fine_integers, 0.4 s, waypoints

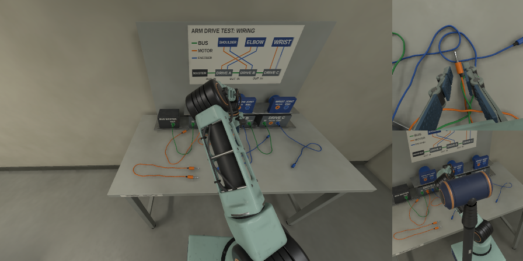R 552 -62 71, -24 -21 -95, -64 76 -1, 24. Base. Camera 3 139 663, 74 3 -67, 4 -100 0
55201,-6204,7053,9706,-26624,1692,2448,0,0,0

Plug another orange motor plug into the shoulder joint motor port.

55189,-6037,2825,9990,-26534,1742,2453,-2,-3,0
